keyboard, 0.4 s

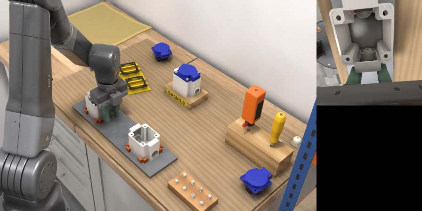R -140 942 996, 1 100 -1, 75 0 66, 27. Base. Camera 991, 1 67 74, 100 -1 0

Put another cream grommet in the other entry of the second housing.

> z15
